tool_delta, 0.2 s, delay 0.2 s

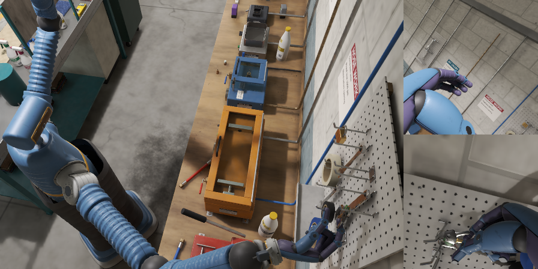R 287 761 238, 61 -45 65, 79 26 -55, 10, tips 17 24 144, 15 62 142, 6 34 80, -9 31 70. L -480 576 1063, 70 8 -71, -72 9 -69, 116, tips 15 27 139, 23 -111 142, 6 -111 142, -11 -112 137. Camera 2594, -3 84 54, 100 4 0

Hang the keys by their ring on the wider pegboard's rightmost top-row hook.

R495488479500500500499t498497500i500500500m500500502r500500500 L500500500500500500500
